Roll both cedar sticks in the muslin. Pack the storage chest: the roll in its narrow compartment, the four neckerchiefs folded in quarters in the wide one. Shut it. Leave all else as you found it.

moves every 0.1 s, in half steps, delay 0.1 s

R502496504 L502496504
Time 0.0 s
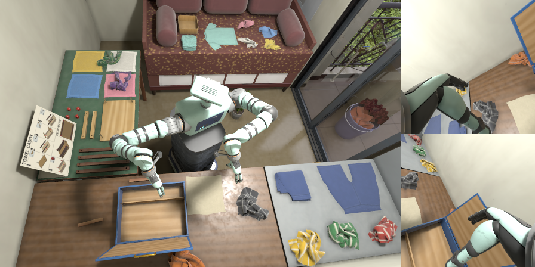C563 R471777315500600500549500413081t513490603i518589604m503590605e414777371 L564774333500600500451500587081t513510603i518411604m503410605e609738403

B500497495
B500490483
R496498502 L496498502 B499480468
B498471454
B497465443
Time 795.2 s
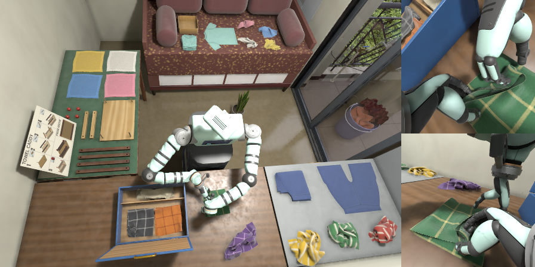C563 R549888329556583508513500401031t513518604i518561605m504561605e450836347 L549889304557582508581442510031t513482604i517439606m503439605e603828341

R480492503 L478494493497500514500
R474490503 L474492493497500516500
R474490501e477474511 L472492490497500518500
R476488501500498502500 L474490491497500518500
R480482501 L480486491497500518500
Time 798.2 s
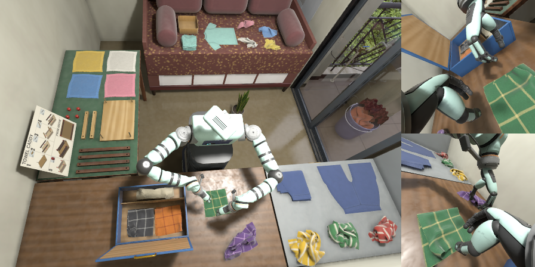C563 R541864321520596517564500423030t513518604i518561605m504561605e448799348 L565863298507600503590493542031t513482604i517439606m503439605e644824346

hold
hold
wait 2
R502502500498494502500 L506498502
R506508498494490504500 L514498505498502502500
R510514497492484504500 L522496507498504502500
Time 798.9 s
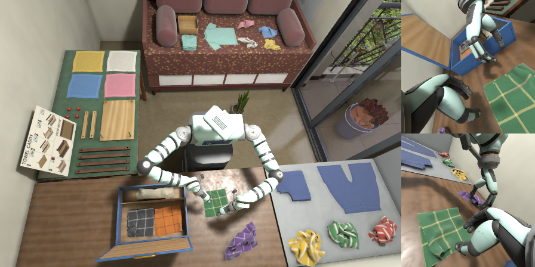C563 R541864320519597517566500425030t513518604i518561605m504561605e449799347 L566862298507600503590493543031t513482604i517439606m503439605e645824346

R512518495492480506500 L526496509500504502500
R512520495490480507500 L530498510500504502500
R512520495490480507500 L528498510500506502500
R512520495490478507500 L528498510500506500500
R510520495490478507500 L528496510500504500500
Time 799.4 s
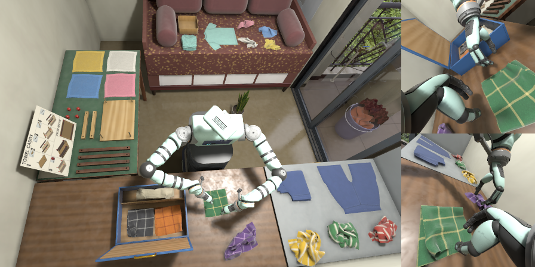C563 R544870318511599511578499438030t513518604i518561605m504561605e453801343 L573862300505600502592495539031t513482604i517439606m503439605e651825350

R510518495490478507500 L528496508500504502500
R512518495490480507500 L528498510500506502500
R512520497490480505500 L530498510500506502500
R510522497490478505500 L528496510
R506524500494478504500 L523498513500504500500
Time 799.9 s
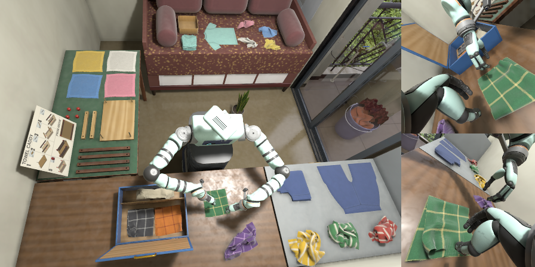C563 R547876316502600503590499456030t513518604i518561605m504561605e458804339 L581862302503600501594497534031t513482604i517439606m503439605e657826354

R504528504498480502500 L521500517500506502500
R502530508498480500500 L523500519500506502500
R501530510498480500500 L521500521500506502500
R501530510500480500500 L521500519500504502500
R501528510500480500500e517514491 L521502521500504502500
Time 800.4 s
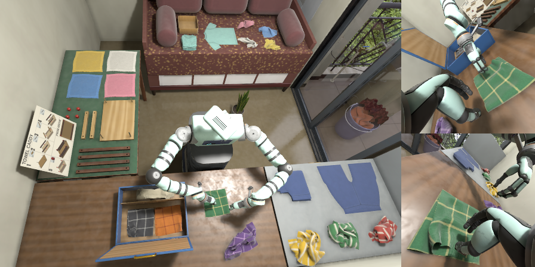C563 R548885316500600500597500475030t513518604i518561605m504561605e461809337 L587863306502600501595498530031t513482604i517439606m503439605e663827359

R501524514500482500500 L519500521500506502500
R499518520500488500500 L515500523500506502500
R496510528500494500500 L511502523500508500500
R496502534 L509502525500508500500
R496498538 L507502526500508500500
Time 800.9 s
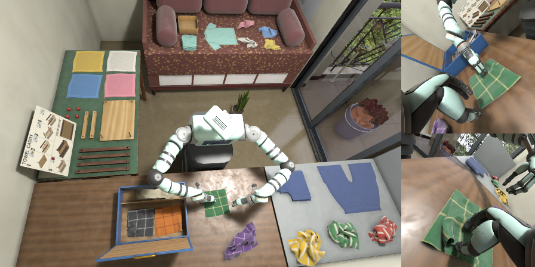C563 R548891321500600500599500489030t513518604i518561605m504561605e462812336 L592864312500600500597500524031t513482604i517439606m503439605e669828365

R496498538 L505502526500506500500
R494500538 L503502524500506500500
R494498536 L503504524500506502500
R494496534 L501506524500504502500
R494494534 L501506524500504502500
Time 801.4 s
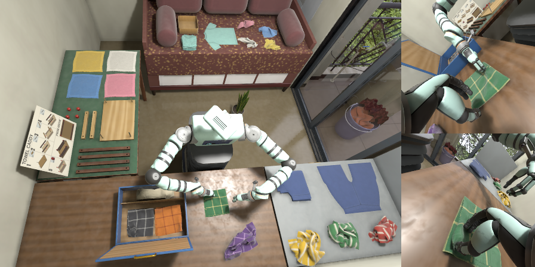C563 R547891330500600500599500489030t513518604i518561605m504561605e459813338 L593866318499600499598501518031t513482604i517439606m503439605e671828368

R497484526 L499504522
R499474516 L497504518
R499468512 L495504516
R500464508 L495504516
R502466500500498500500 L495504514
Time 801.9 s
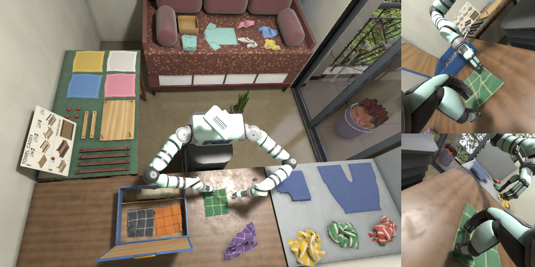C563 R546887336500600500599500489031t513518604i518561605m504561605e456812339 L593868323498600499599502517031t513482604i517439606m503439605e673829370

R506470492500494500500 L495504512
R509472484500492500500 L495504512
R507474478500492500500 L495504510
R507474478500492500500 L493504510
R507474478500492500500 L493504510
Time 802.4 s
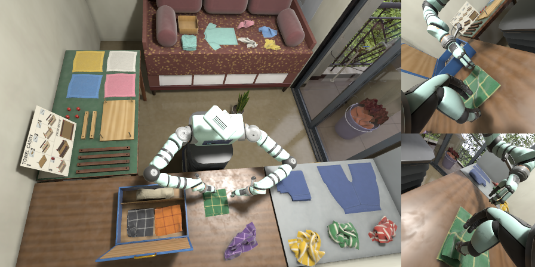C563 R547879332500600500600500494031t513518604i518561605m504561605e458804339 L592870326498600499599502517031t513482604i517439606m503439605e674830371

R507474478500492500500 L493502510
R509476480500492500500 L495502510
R509474478500492500500 L495504510
R507474478500492500500 L495504510
R507478482500494500500 L496502508
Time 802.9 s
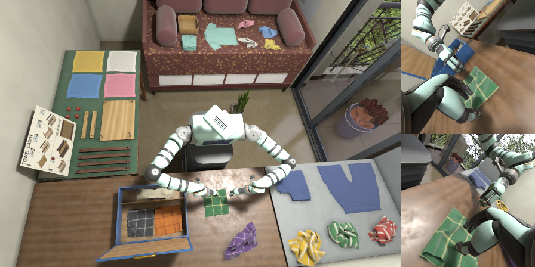C563 R550872325500600500600500502031t513518604i518561605m504561605e460802338 L590872328498600499599502517031t513482604i517439606m503439605e674832372

R505484488500496500500 L496500508
R502488492 L496500506
R500490494498498500500
L498498504
hold
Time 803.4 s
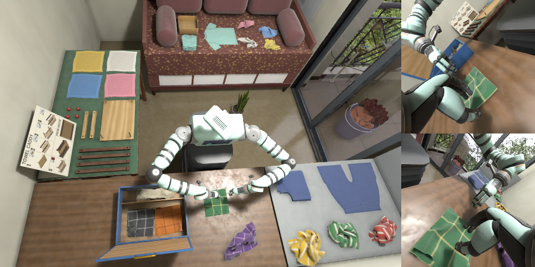C563 R551869322500600500600500506031t513518604i518561605m504561605e461802338 L590872329498600499599502517031t513482604i517439606m503439605e674832372

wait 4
L498496502
R498498502
L498498502
hold
hold
R506498496500498500500 L496498502
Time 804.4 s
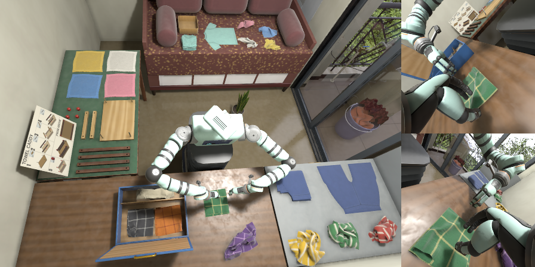C563 R551869322500600500600500506031t513518604i518561605m504561605e461802338 L589872329498600500599502517031t513482604i517439606m503439605e674832371

R515500487500496500500 L494500504
R521504477500494500500 L492502506
R526504469500494500500e533516482 L490502507
R530504468500494500500e541514480 L487502509
R530504468498494500500 L487502509
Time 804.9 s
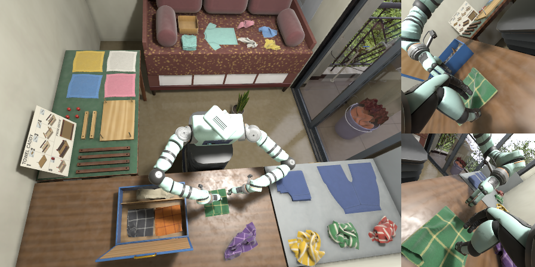C563 R556870315500600501599500511031t513518604i518561605m504561605e469805334 L587873330498600500599502517031t513482604i517439606m503439605e672833370

R530504468498494500500 L487504509
R530506470498494500500 L485504509
R531510478498494500500 L486508507
R533514486 L486510507
R534518494 L484514507
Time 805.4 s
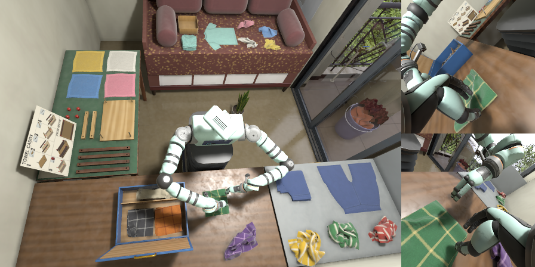C563 R565873307499600500599501517031t513518604i518561605m504561605e479811330 L583876332498600500599502517031t513482604i517439606m503439605e671836369

R536522498 L482516507
R538524500 L484518507
R536524502 L484518507
R534526502 L484518505
R530528502 L486522505
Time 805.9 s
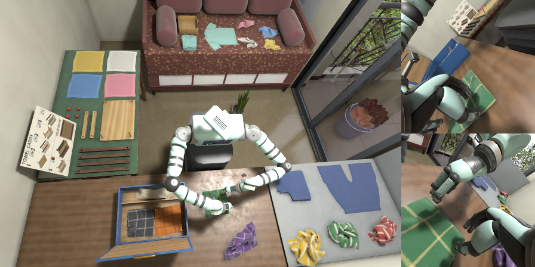C563 R575880306499600500599501517031t513518604i518561605m504561605e490817328 L579881333498600500599502517031t513482604i517439606m503439605e668840367

R520532503 L488530505
R510536505e522524499 L492534504
R506532504500500500500 L496530504
R502526502 L498524504
R500518502 L496516502
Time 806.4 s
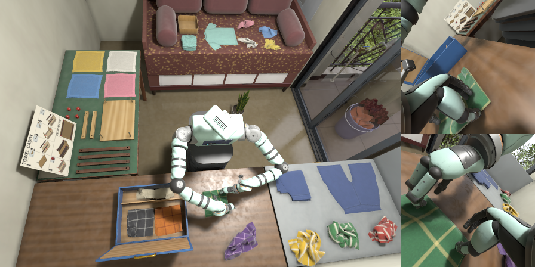C563 R580889306499600500599501517031t513518604i518561605m504561605e494821328 L577889334498600500599502517031t513482604i517439606m503439605e666845368

R500510502 L498510502
hold
R498498504
L498496502
hold
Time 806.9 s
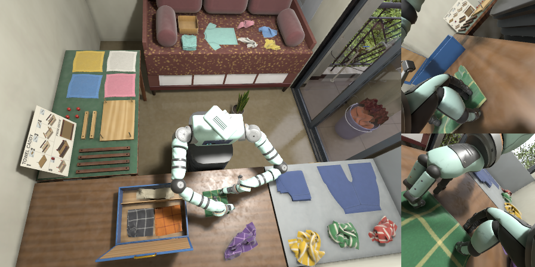C563 R580892306499600500599501517031t513518604i518561605m504561605e495824328 L577892334498600500599502517031t513482604i517439606m503439605e666847369

hold
R500500502 L498498502
R500502502
R498502502 L500500502
R498500502
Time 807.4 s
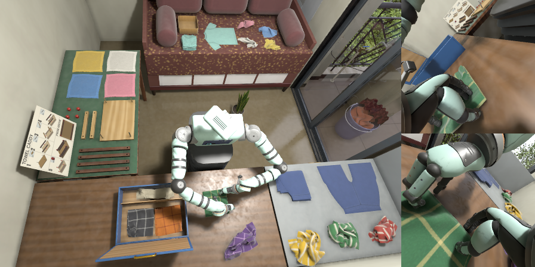C563 R580893306499600500599501517030t513518604i518561605m504561605e495824328 L577893334498600500599502517031t513482604i517439606m503439605e665847369

R498500502
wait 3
L498498502
R498502502 L498500502
hold
L500500500
Rt500499500
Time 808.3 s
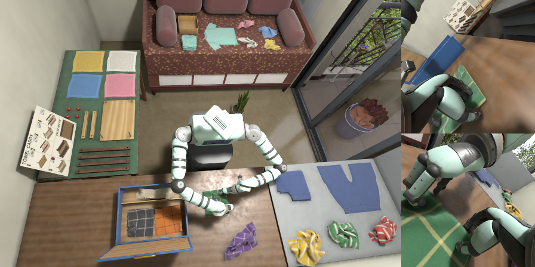C563 R580893306499600500599501517030t513518604i518561605m504561605e495825328 L577893334498600499599502517031t513482604i517439606m503439605e665848369

hold
hold
L498500502
Rt500499501
hold
Li501500499
Rt500498500
hold
hold
Li500500501
hold
Lm500499501
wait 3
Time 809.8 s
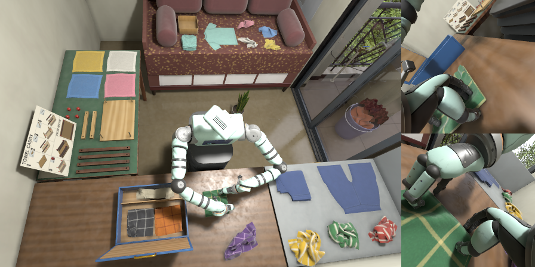C563 R580893307499600500599501516030t512518605i518561605m504561605e495825328 L577893334498600499599502517031t513482604i517439605m504439605e665848369

R498502502 Li499500500
Rt499498501
hold
Lm501499500
hold
Rt500505500i500495500m500495500 Lt500496500i500505500m500505500
R496504502t500506500 L496500500
R494502500t500506500i500495500m500495500 Lt500496500i500505500
R494502500t500507500i500495500m500495500 L496500500t500496500i500506500m500505500
R496502502t500506499i500495500m500495500 L496500500m500505500
R494504502t500507500i500495500m500494500 L496502500t500497500i500506500m500505500
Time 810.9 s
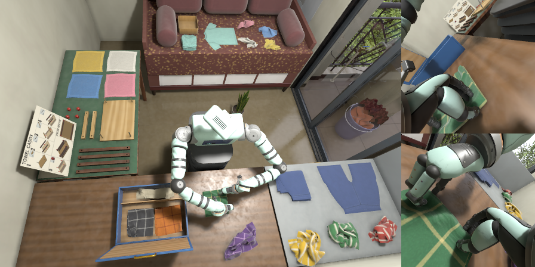C563 R579893306499600500599501517019t513523605i518555606m504555606e494824328 L576893334498600500599502517019t513477604i517445606m503445605e665848368

R494504502t500508499i500494499m500494499 L496500500t500497500i500506500m500505500
R494502502t500502499i500494499m500493499 L496500500t500496500i500507500m500505500
R494502500i500494500m500493499 L494502500t500496500i500508499m500505500
R494502500m500494499 Lt500495500i500508499m500505500
R492502500i500495500m500494500 L496502502t500498500i500508499m500506500
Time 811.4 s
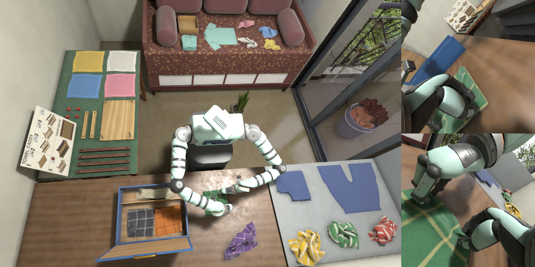C563 R578893306499600500599501517010t513526605i518548606m504548606e493825328 L574893334498600500599502517012t512476605i517452606m503453606e664848368

R492502502i500494499m500494499 L494502502i500507498m500506499
R494502502i500494499m500494499 L494502500i500507498m500507499
Ri500495499m500494499 Lm500506499
Ri500496499m500494500 Lt501489498i500502499m500502499
Rt500507499i499497499m500498499 Lt502482495i499506497m501503497
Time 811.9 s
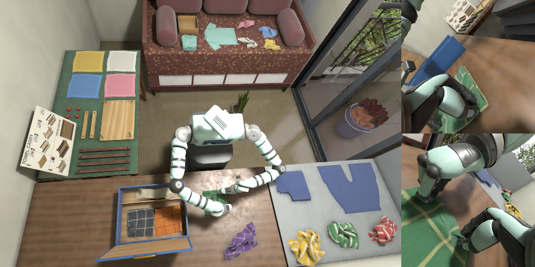C563 R577893306499600500599501517005t513525605i518541605m503542606e492825328 L574893333498600499599502517006t512478605i518460605m503459606e663848367

Rt501514496i499493497m500496497 Lt503476493i499509496m501505497
Rt501520494i498490495m501495496
hold
Rm501494497 Lm500508497
Rt501518494
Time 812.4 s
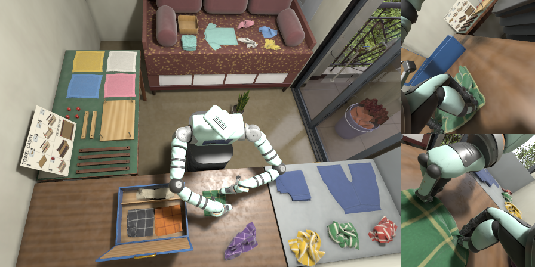C563 R577893306499600500599501517000t514527604i521538604m505541605e492825328 L574893333498600499599502517000t511469604i518467602m504458606e663848367

Ri495492496 Lt503483494
Rm499493497
R496494502i496490496 L498498502m501508496
R492484500i500489495 L496488502
R488472499 L490474499
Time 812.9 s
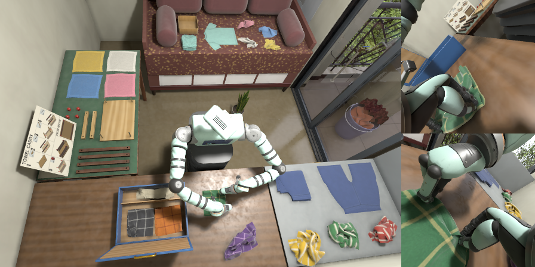C563 R576892306499600500599501517000t513528604i519539605m502540605e491824328 L573892333498600500599502517000t510468604i518467602m504458606e663848366

R486458501t502519494m502493497 L486460499
R484452503t502519494i499488495 L484454501i498504498
R482452503 L482452501
R478454499500500500500m500493496 L480454499502500500500
R476456497 L478456497i499506497
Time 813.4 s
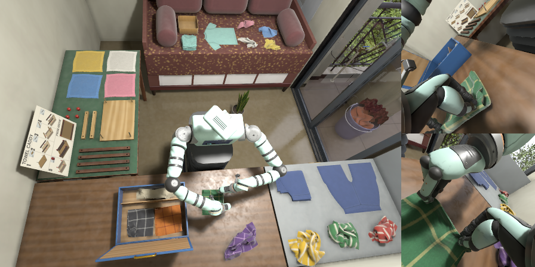C563 R572882306499600500599501516000t512528605i516539604m504539606e487818328 L570882333498600500599502517000t510468604i517465603m504458606e661843362

R476458497 L476458495
R474458497e482474503 L474458495
R474456497 L474458497
R474458499 L474458497
R476456499 L474456497
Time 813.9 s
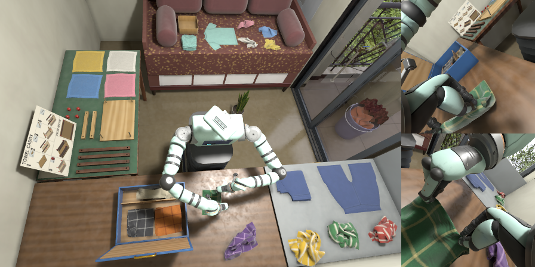C563 R566870304499600500599501516000t512528605i516540605m502539606e480810329 L563871331499600501599501517000t510468604i517466603m504458606e656836355

R474458497 L476456497
R476458495 L478458493
R480456491 L480458491
R483456487 L483456489
R485456487 L485454487
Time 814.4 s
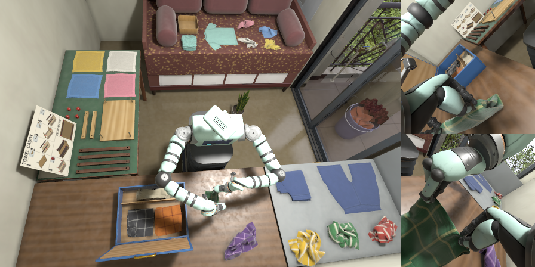C563 R559858301499600500599501516000t512528605i516540605m502539606e474804332 L556858328499600500599501517000t510468604i517466603m504458606e649827349

R487454487 L487454487
R487454487 L487456485
R485456487e504480502 L487456485
R485456485 L487456485
R487454485 L487454485498500500500
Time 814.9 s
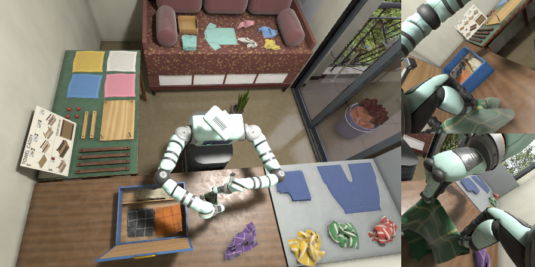C563 R555847297499600500599501517000t512528605i516540605m502539606e473800333 L553847324499600501599501517000t510468604i517466603m504458606e645820346

R489454485e506500498 L487454485
R489456483e508506496 L489456483
R489458481e512508495 L491456481
R491456481e516508493 L491456481
R493456482e518510493 L491456481
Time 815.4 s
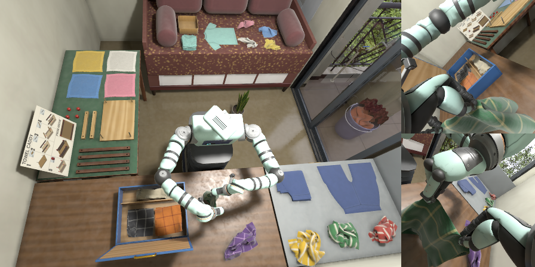C563 R551834292499600500599501517000t512528605i516540605m502539606e475799333 L549834318499600500599501516000t510468604i517466603m504458606e639811343

R493456482e522504493 L491456481
R491456481e524502493 L491456481
R493460484e524506493 L493460484
R495468488e524506493 L495468486
R497476490e520504495 L497476490
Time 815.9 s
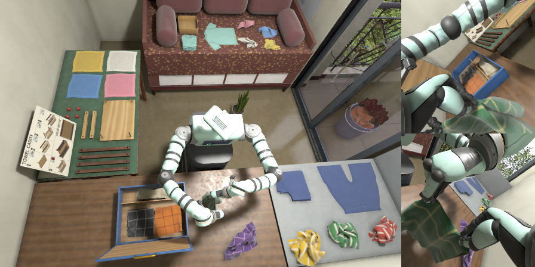C563 R549824286500600500599500517000t512528605i516540605m502539606e480799331 L547824313499600500599501516000t510468604i517466603m504458606e633804342

R496484494e516496497 L498482496
R498490500e510498499 L500490500
hold
L500498502
hold
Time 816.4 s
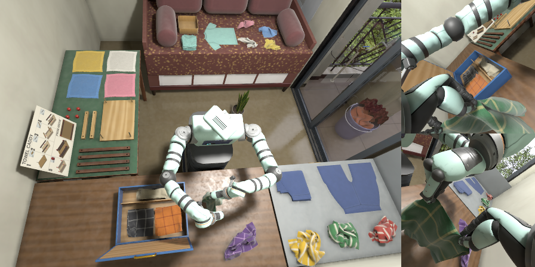C563 R549822285499600500599501516000t512528605i516540605m502539606e481799331 L547822312499600500599501516000t510468604i517466603m504458606e632803342

hold
hold
hold
hold
hold
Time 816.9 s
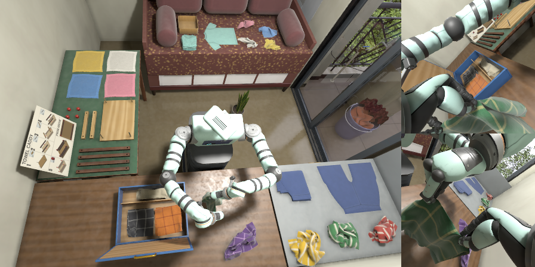C563 R549822285499600500599501516000t512528605i516540605m502539606e481799331 L546822311499600500599501517000t510468604i517466603m504458606e632803342

hold
hold
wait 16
B500497500
B500487500
B501473500
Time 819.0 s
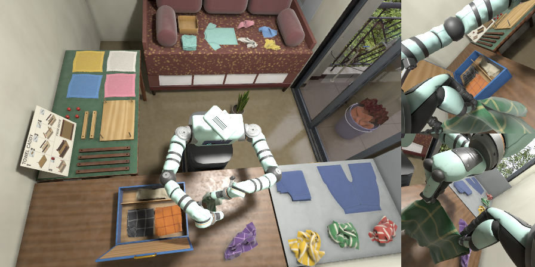C563 R549822285499600500599501516000t512528605i516540605m502539606e480799331 L546822311498600500599502517000t510468604i517466603m504458606e632803342

R488498501 B501460500
B501451500
B501445501
B501443501
B501447500
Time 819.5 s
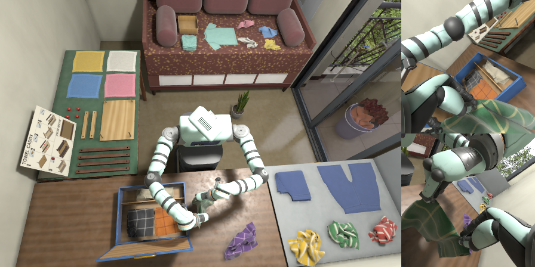C563 R522822282500600500599500517000t512528605i516540605m502539606e452799327 L520822308499600500599501517000t510468604i517466603m504458606e603803339

B501455500
B501466500
B500479500
hold
hold
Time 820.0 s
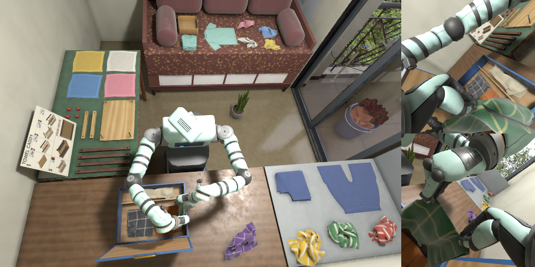C563 R503822279500600500599500517000t512528605i516540605m502539606e437799326 L501822306499600500599501517000t510468604i517466603m504458606e588803337

hold
hold
hold
hold
hold
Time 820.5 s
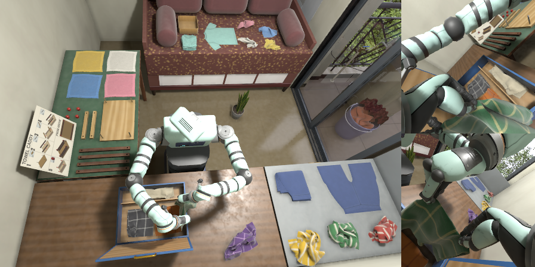C563 R505822280499600500599501517000t512528605i516540605m502539606e437799326 L502822306499600500599501517000t510468604i517466603m504458606e588803337

hold
hold
hold
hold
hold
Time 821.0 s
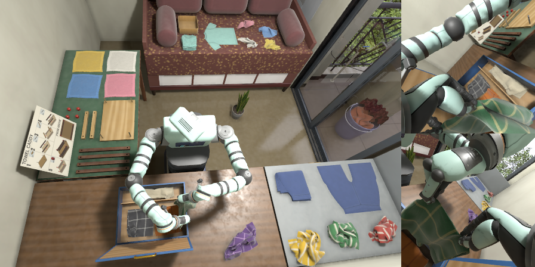C563 R505822280499600500599501517000t512528605i516540605m502539606e437799326 L502822306499600500599501517000t510468604i517466603m504458606e588803337

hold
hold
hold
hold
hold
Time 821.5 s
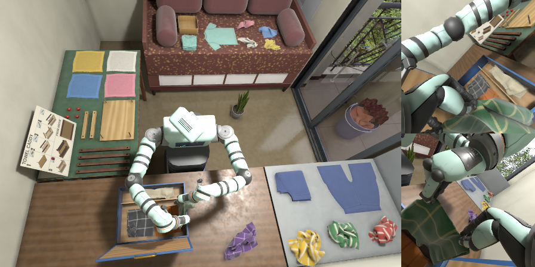C563 R505822280499600500599501517000t512528605i516540605m502539606e437799326 L502822306499600500599501517000t510468604i517466603m504458606e588803337

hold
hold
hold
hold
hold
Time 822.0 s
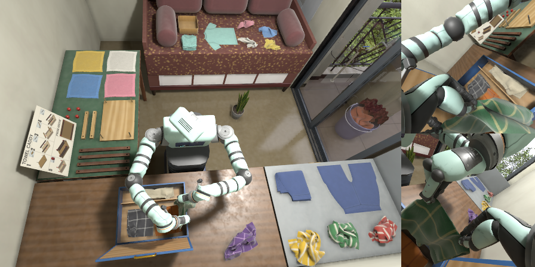C563 R504822280499600500599501517000t512528605i516540605m502539606e437799326 L502822306499600500599501517000t510468604i517466603m504458606e588803337

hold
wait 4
R492498502 L492500502
R480502501500500502500 L480502501500500502500
R468504498e492518498 L468502498
R462506498500500504500e488520499 L462504496498500504500
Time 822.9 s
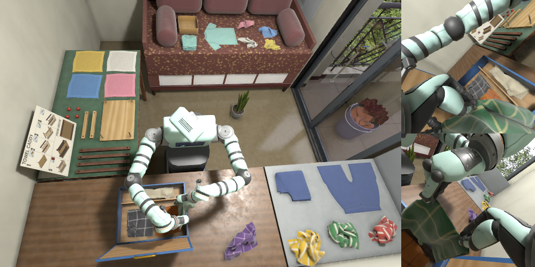C563 R502822279499600500599501517000t512528605i516540605m502539606e435799326 L500822306498600500599502517000t510468604i517466602m504458606e586803337

R458506498 L458506496
R458506498500500504500 L458504496500500504500
R458504498500500504500 L458504498500500504500
R460506498500500504500 L460506498498500504500
R460506496500500506500 L460506498498500506500
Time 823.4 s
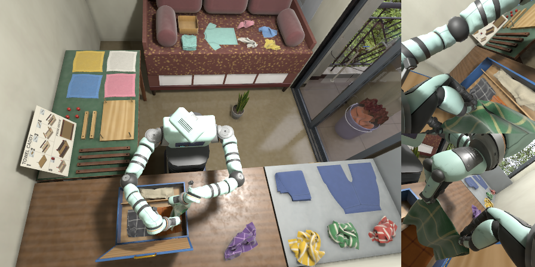C563 R491824278496600500599504517000t512528605i516540605m502539606e429802327 L488825304495600500599505517000t510468604i517466602m504458606e576805335

R460504496 L460506498
R460506498498500504500 L460506496498500504500
R460506498498500504500 L460504496498500504500
R460508498500500504500 L462506498498500504500
R462508498500500506500 L462508498500500506500
